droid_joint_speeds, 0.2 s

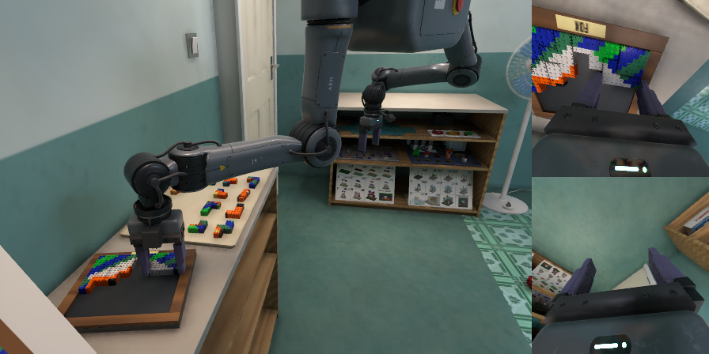R joints -18 43 0 107 -82 -50 96, 267 -380 29, 0 0 -100, 0 100 0, 94. L joints -1 -1 71 96 10 -95 59, 151 616 37, 0 0 -100, -66 -75 0, 61. Torso joints 502. Base. Camera -403 839 481, 67 -62 -40, -69 -72 -2

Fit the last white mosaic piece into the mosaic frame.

[0.00, 0.00, 0.00, 0.00, 0.00, 0.00, 0.00, 0.00, 0.00, -0.01, 0.00, -0.02, 0.00, 0.03, 0.00, 0.46, 0.000, 0.000, 0.000, 0.00]
